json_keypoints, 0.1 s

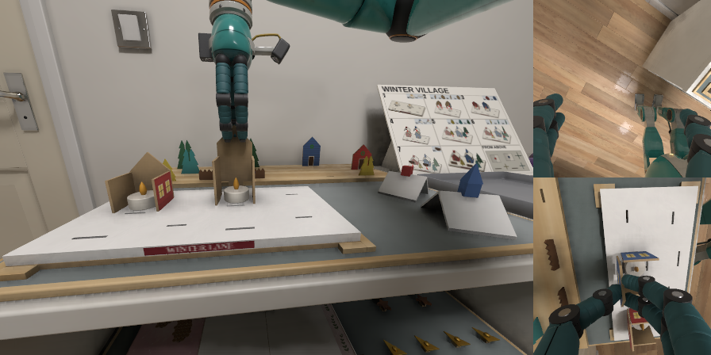R 438 -177 126, -6 4 -100, -88 47 7, 0, tips 0 -7 144, 12 7 146, -12 7 146. L 423 303 211, 0 0 -100, 0 -100 0, 126, tips 0 75 145, 12 -74 147, -12 -74 147. Base. Head -34 14. Camera 168 -53 126, 80 -55 -25, -57 -82 0
{"right": {"points": [444.9, -182.0, 245.4, 446.3, -182.1, 125.0, 428.7, -172.7, 126.5], "thumb": [0.0, -6.7, 144.3], "index": [11.5, 7.0, 145.9], "middle": [-11.5, 6.5, 146.1]}, "left": {"points": [423.5, 302.8, 330.8, 423.0, 230.1, 210.6, 422.9, 376.2, 211.0], "thumb": [0.0, 75.1, 145.4], "index": [11.5, -74.1, 146.5], "middle": [-11.5, -74.1, 146.5]}, "base": [0.0, 0.0, 0.000], "head": [-0.601, 0.249]}

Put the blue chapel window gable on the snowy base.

{"right": {"points": [444.9, -182.1, 241.4, 446.4, -182.1, 121.0, 428.6, -172.7, 122.5], "thumb": [0.0, 19.2, 126.8], "index": [11.5, -14.9, 134.0], "middle": [-11.5, -15.6, 134.1]}, "left": {"points": [423.5, 302.9, 330.6, 422.9, 230.2, 210.4, 422.8, 376.3, 210.8]}, "base": [-0.1, -0.1, 0.000]}
